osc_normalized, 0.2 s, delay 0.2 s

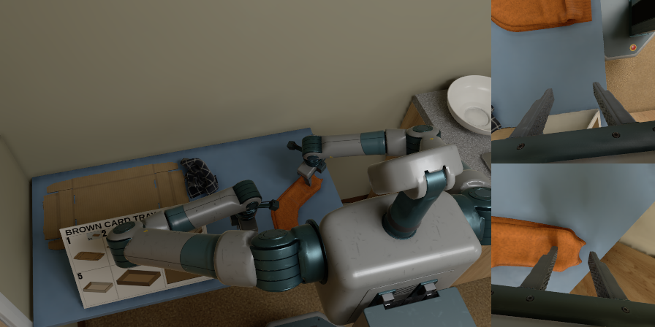R 600 -108 34, 16 -22 -96, 56 -78 27, 58. L 367 223 128, 0 0 -100, -100 0 0, 74. Base. Camera -306 437 1550, 55 -17 -82, -24 -97 4

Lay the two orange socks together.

[-0.009, 0.001, -0.029, 0.154, 0.104, -0.001, 0.10, 0.000, 0.000, 0.000, 0.000, 0.000, 0.000, -0.15, 0.000, 0.000, 0.000]
